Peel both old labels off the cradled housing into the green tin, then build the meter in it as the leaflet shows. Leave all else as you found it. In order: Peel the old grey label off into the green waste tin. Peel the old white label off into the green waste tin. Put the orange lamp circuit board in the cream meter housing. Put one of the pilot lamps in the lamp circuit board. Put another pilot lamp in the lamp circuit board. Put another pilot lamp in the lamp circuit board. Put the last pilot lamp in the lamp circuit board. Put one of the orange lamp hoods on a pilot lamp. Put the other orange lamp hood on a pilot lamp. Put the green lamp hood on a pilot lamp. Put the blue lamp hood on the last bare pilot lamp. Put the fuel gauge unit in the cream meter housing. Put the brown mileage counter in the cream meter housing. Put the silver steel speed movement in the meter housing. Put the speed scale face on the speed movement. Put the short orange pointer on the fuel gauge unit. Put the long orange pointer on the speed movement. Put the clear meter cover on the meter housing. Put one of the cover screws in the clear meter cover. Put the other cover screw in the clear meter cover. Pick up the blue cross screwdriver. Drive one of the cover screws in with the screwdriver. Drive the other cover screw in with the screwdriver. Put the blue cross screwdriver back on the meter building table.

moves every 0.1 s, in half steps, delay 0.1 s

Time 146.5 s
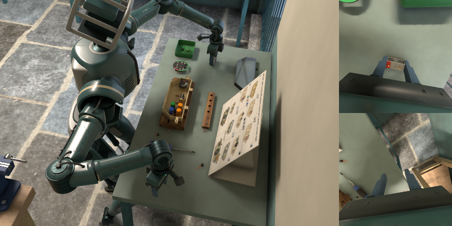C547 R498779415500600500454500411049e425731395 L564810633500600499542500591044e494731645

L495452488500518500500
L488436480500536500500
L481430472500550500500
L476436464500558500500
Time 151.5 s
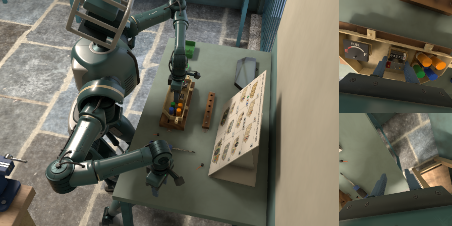C547 R498779415500600500454500411049e425731395 L515801551500600500480500402044e512725623

hold
hold
L500500500500500500510
L500500500500500500507
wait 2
L500494500
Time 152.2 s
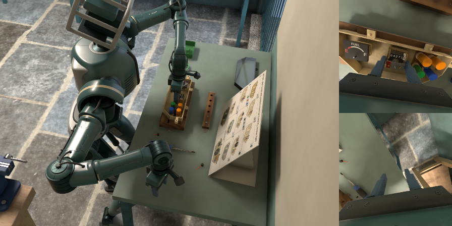C547 R498779415500600500454500411049e425731395 L515801551500600500480500402051e512725623

L500486500
L500472500
L500452500
L502450517500490500540e480468523
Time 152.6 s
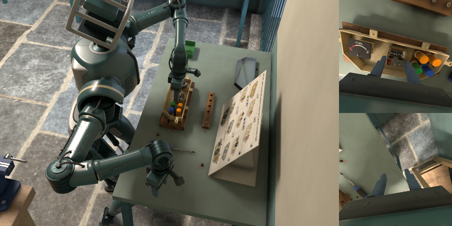C547 R498779415500600500454500411049e425731395 L515795551500600500481500402051e511721623

L505464549500472500540
L507482575500456500540
L508494589500448500535
L510500594500444500500
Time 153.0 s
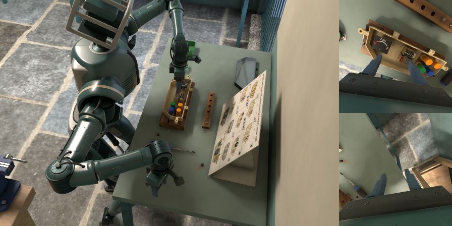C547 R498779415500600500454500411049e425731395 L516789565500600499510499401082e500720637

L510500594502442501500
L510500594502442501500e422508562
L510500594500444500500
L510500594500444500500
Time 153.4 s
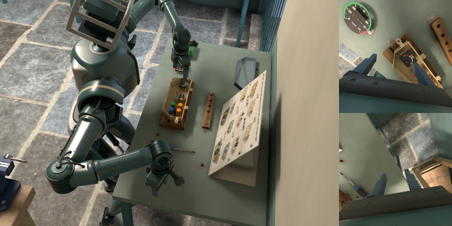C547 R498779415500600500454500411049e425731395 L518790586500600499552499415099e482723652

L510502594502444501500
L510504594502442501500
L509506592503442499500
L510518585501444498500
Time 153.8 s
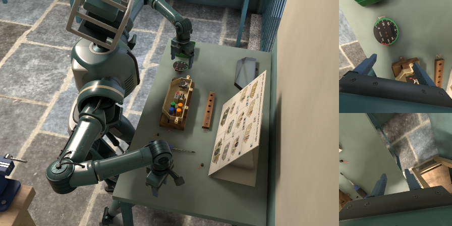C547 R498779415500600500454500411049e425731395 L520790605500600499581500441099e470727658

L508538573500446500500
L506550556502454501500
L503550536500468500500
L503540520500482500500
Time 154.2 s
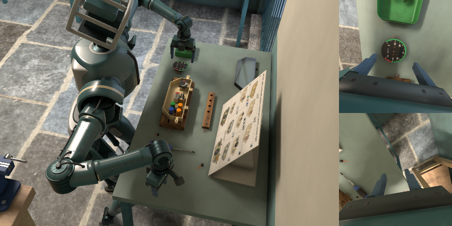C547 R498779415500600500454500411049e425731395 L521799619500600500597500475099e460732661

L501526507500492500500
L500512500
hold
hold
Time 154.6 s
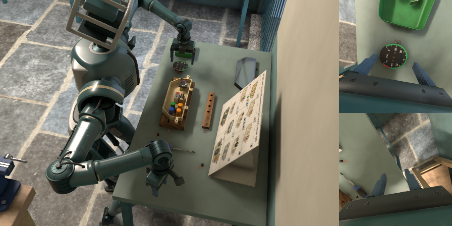C547 R498779415500600500454500411049e425731395 L522804621500600500598500481099e460733661

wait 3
L496516500500502500497
L493532501503502499496e504500497
L493534501e506498497
L496526498500500500500
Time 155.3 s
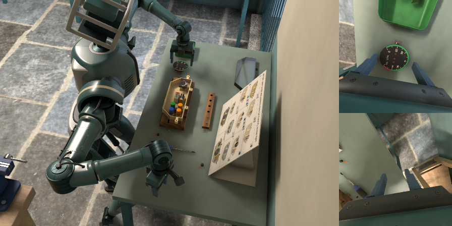C547 R498779415500600500454500411049e425731395 L521808621500600501598500480095e460733661

L498514499
hold
hold
L500500500500500500497
L500500500500500500496
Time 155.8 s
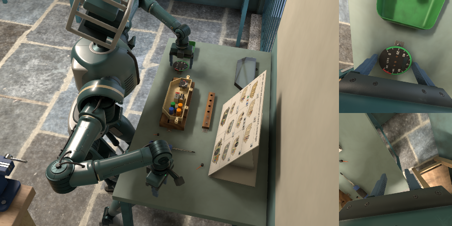C547 R498779415500600500454500411049e425731395 L520811621500600501598500480095e461734661

hold
L500500500500500500497
hold
L500500500500500500497
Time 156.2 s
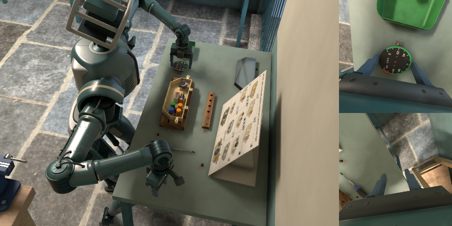C547 R498779415500600500454500411049e425731395 L520811621500600501598500480088e461734661

hold
L500500500500500500497
hold
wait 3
L500488500
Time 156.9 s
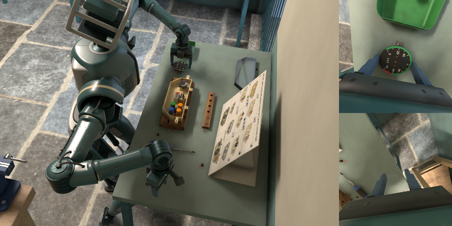C547 R498779415500600500454500411049e425731395 L520811621500600501598500480085e461734661

L501474498
L500448484
L498424467
L495422447
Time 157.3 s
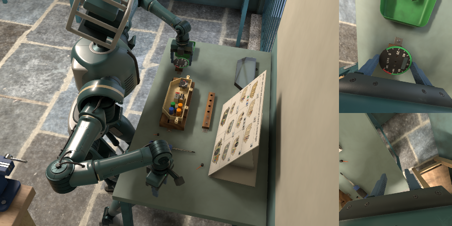C547 R498779415500600500454500411049e425731395 L520800617500600501598500480085e460732661

L494432428
L492458411e558468482
L491482399499500502500e574466472
L492496395e585468462
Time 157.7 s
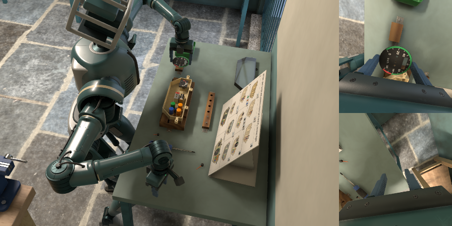C547 R498779415500600500454500411049e425731395 L519790601501600501598500480085e468728659

L491500392e590474452
L491500392e591474443
L492502395e588474432
L492502395497498501500
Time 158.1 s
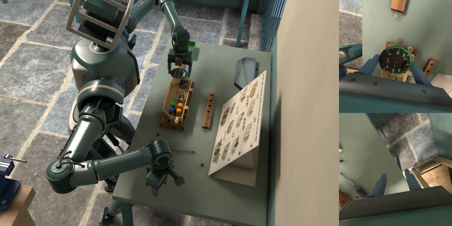C547 R498779415500600500454500411049e425731395 L517790578500600501598500480085e488721648

L492500398
L492504407
L493510421
L497514448
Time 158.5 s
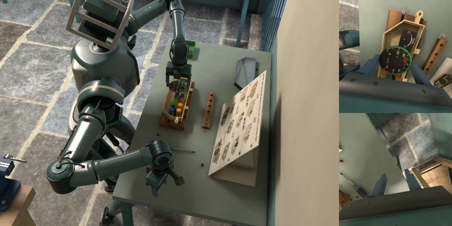C547 R498779415500600500454500411049e425731395 L515791554500600501598500481085e508718627

L498514474
L499510490
hold
hold
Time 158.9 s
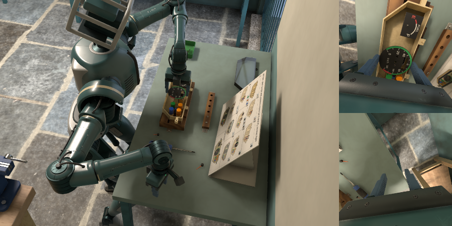C547 R498779415500600500454500411049e425731395 L515793551500600500598500481085e510719623

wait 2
L500502500
L500506500500502500500
L500510500
L501510498
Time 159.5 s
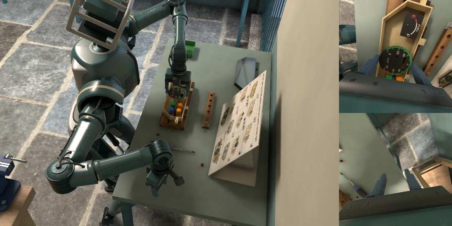C547 R498779415500600500454500411049e425731395 L515794551500600500598500480085e510720623

L500510500e502498496
L500510500
L500510500
L500510500
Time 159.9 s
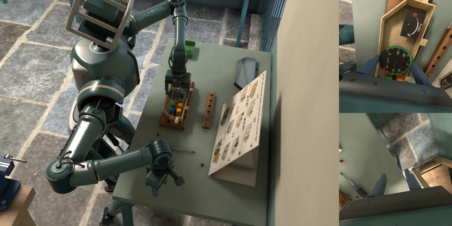C547 R498779415500600500454500411049e425731395 L515796551500600500598500480085e511720622

L500508500
hold
hold
L500502500499500502508
hold
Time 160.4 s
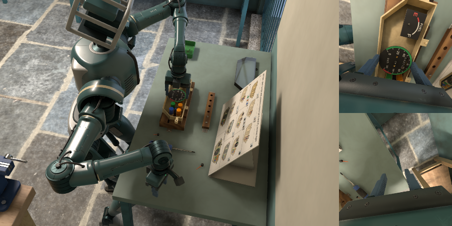C547 R498779415500600500454500411049e425731395 L515797551500600500598500480085e511721622

hold
L500496500
L500476500
L497458496500498500460
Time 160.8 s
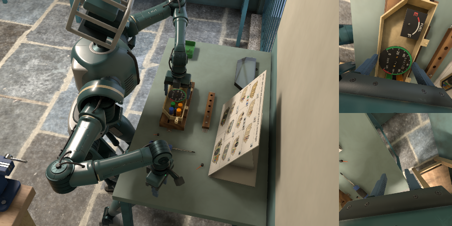C547 R498779415500600500454500411049e425731395 L515796551500600500598500480093e511720623

L489462478500480500460
L480474457502458501460
L476488444502446501460
L473498437500440500460e524482431
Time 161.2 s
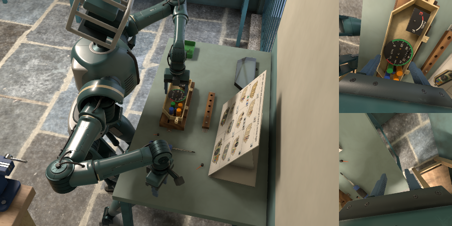C547 R498779415500600500454500411049e425731395 L512789544500600500600500501070e513716615

L471502436500436500460
L469502435500436500467
L472502434499436502500
L471502436499436502500
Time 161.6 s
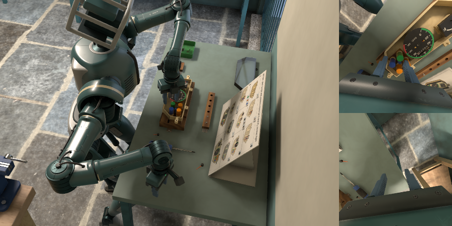C547 R498779415500600500454500411049e425731395 L506789530500600500588500547034e518713598

L471502436500438500500
L471502436500438500500
L474512440500436500500
L477522446500436500500e497498435
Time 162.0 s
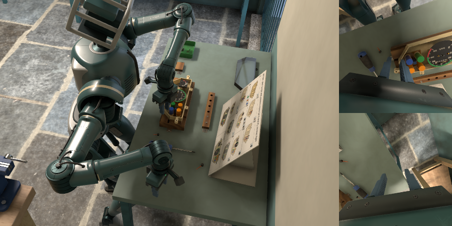C547 R498779415500600500454500411049e425731395 L500790517500600500561500579023e519712586

L479534452499438502500e495504438
L482544458499440502500e495512443
L487546470500452500500e499522456
L490542481500468500500e499522468
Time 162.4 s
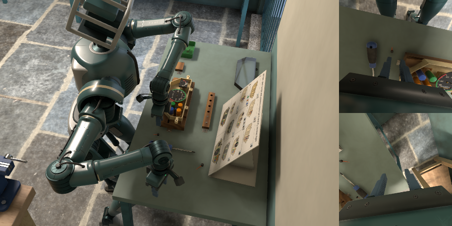C547 R498779415500600500454500411049e425731395 L495799505500600500514500599023e518715569

L494536490498484499500e501518482
L499530497
L500516500
L500504500500500500500
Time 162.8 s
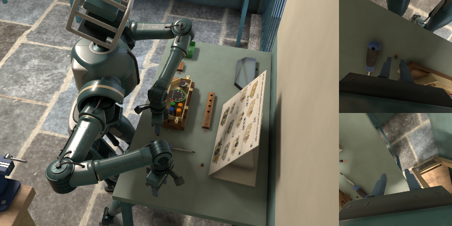C547 R498779415500600500454500411049e425731395 L494806503500600500503500600023e518718566

L500500500
hold
hold
L502516501500498500495
L504532502
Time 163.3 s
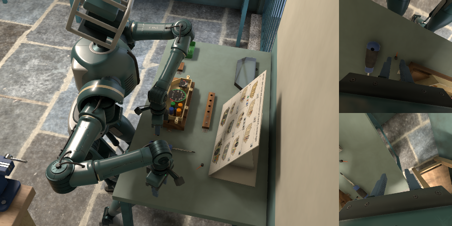C547 R498779415500600500454500411049e425731395 L494807503500600500502500600023e518719566

L503534504502498501500
L499526502
L500514500
L500504500
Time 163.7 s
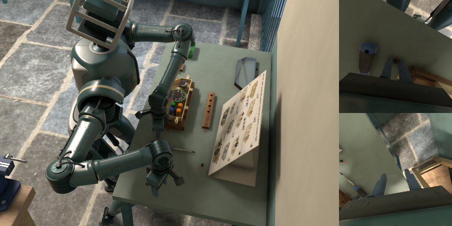C547 R498779415500600500454500411049e425731395 L494813504500600500501500600018e518722565

hold
L500500500500500500482
hold
hold
hold
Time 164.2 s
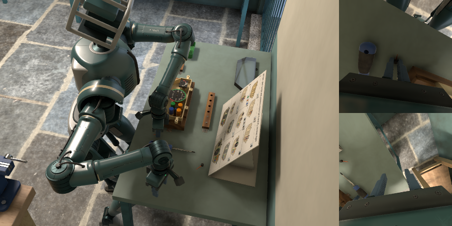C547 R498779415500600500454500411049e425731395 L495813504500600500501500600009e518722565

hold
hold
L500488500
L501474503500504500500
L503458511500518500500
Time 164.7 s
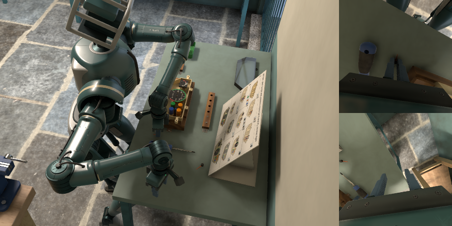C547 R498779415500600500454500411049e425731395 L495811504500600500502500600009e518721566

L507444520500536500500
L512438527500550500500
L514440533500558500500
L515448540500562500500
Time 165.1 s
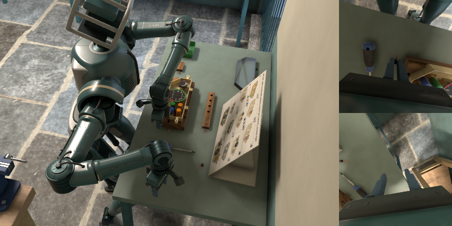C547 R498779415500600500454500411049e425731395 L496799509500600500531500595009e519714575

L517458544500564500500
L519470549500562500500
L521478553500562500500
L522488560500562500500
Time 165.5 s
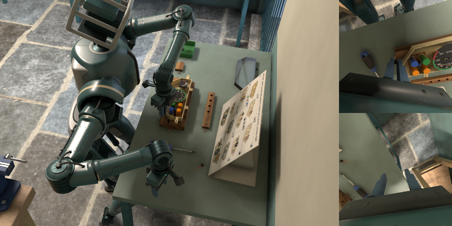C547 R498779415500600500454500411049e425731395 L500791519500600500572500570009e518712590

L524496564500562500500e491502570
L526500565500562500500e487502573
L526500565501562498500
L525502566501564498500
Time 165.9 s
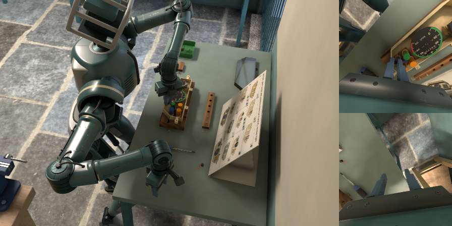C547 R498779415500600500454500411049e425731395 L506789533500600500596500529009e516713606

L523502565500562500500
L526500565500562500500
L526500565501562498500
L525500566501564498500
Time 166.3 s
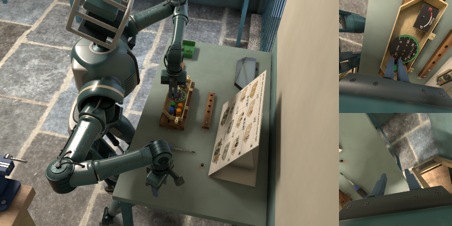C547 R498779415500600500454500411049e425731395 L511789548500600500598500482009e510716622

L525500566500564500500e461506563
L525500566502564501500
L525500562501560498500
L522500555501554498500
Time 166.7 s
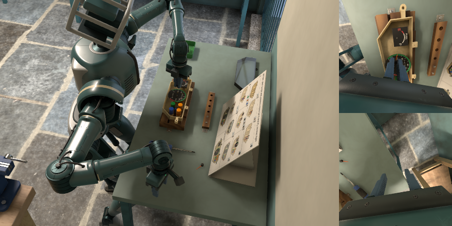C547 R498779415500600500454500411049e425731395 L517790562500600500579500439009e501719635

L517500548500546500500
L513500535500532500500
L510500519501520498500
L505500507503510499500
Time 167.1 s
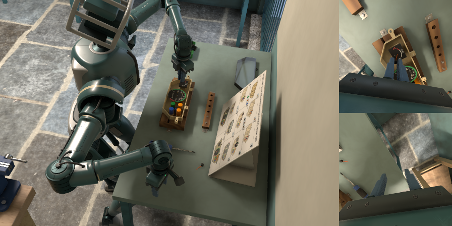C547 R498779415500600500454500411049e425731395 L520790571500600500559500419009e496721641

hold
L500500500
hold
hold
hold
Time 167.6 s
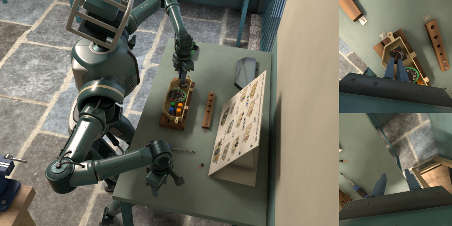C547 R498779415500600500454500411049e425731395 L520790572500600501555501417009e496721641

L500506500
L500512500
L500516500
L500516500
L500512500
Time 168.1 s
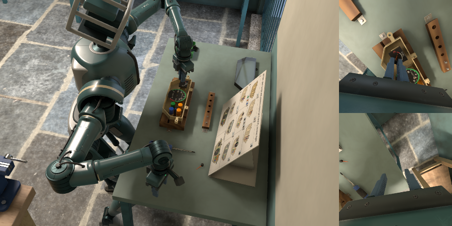C547 R498779415500600500454500411049e425731395 L520792572500600501555501417009e497722641

L500510500
L500510500
L500508500
L500504500
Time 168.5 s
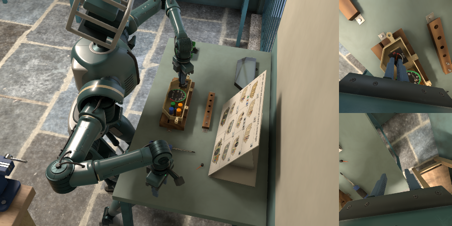C547 R498779415500600500454500411049e425731395 L520795572500600501555501417009e497723641

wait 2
L500506500
L500508500
L500512500
L500516500
L500518500
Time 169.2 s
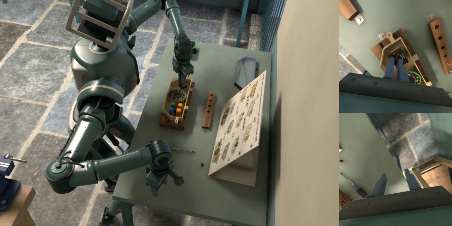C547 R498779415500600500454500411049e425731395 L520795572501600501555501417009e497723641

L500520500
hold
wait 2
L500512500e501496498
L500504500
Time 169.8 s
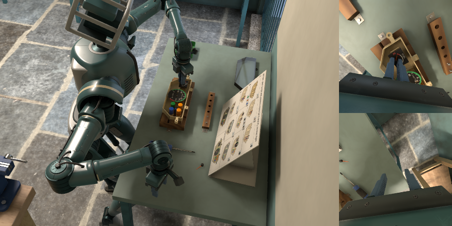C547 R498779415500600500454500411049e425731395 L520795572501600501555500417009e497723641

L500502500
L500502500497500501510
L500502500497500501508
L500502500500500500500
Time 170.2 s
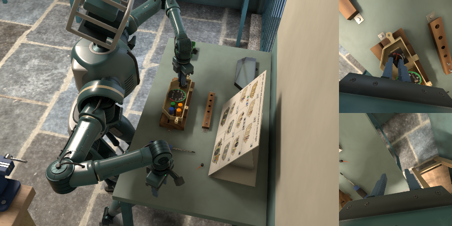C547 R498779415500600500454500411049e425731395 L520795572500600500555500417019e497722641

hold
R502500501500500500476 L500498500
R510504510500496500500 L500484500
R521508523500490500500 L499470506
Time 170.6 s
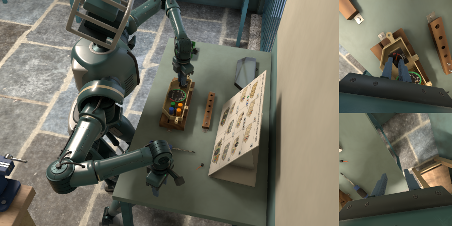C547 R498779415500600500454500411043e425731395 L520795572500600500555500417017e497722641

R537516541500480500500 L492462527500502500500
R552522556500472500500 L485462553500504500500
R560524565500470500500 L477474574500504500500
R561524568501470498500 L472484588500504500500
